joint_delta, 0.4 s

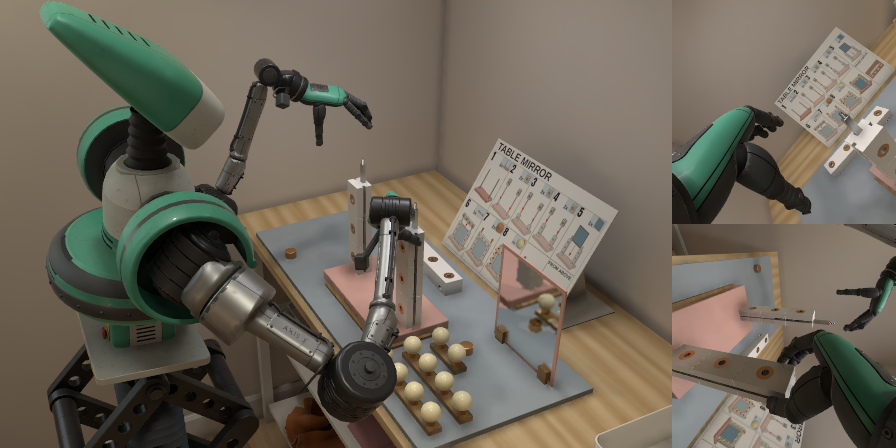R joints 52 42 -46 118 66 -55 -61, 509 -22 249, 71 17 -68, -23 97 0, 43, tips 15 17 124, 23 76 125, 7 74 125, -10 43 56, -22 41 51. L joints 38 20 14 120 36 -100 -16, 525 302 345, 35 1 -94, -89 33 -32, 96, tips 15 12 123, 21 -106 124, 4 -106 126, -13 -103 122, -28 -101 104. Torso joints 265. Base. Camera -148 -1183 1026, 35 80 -49, 91 -41 -2

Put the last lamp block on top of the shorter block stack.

R500499499498501500499501t500499500i500501500m500501500r500499500l501499501 L500500500499500500500481t500485501i500514502m500512500r500509499l501511504 B500500500
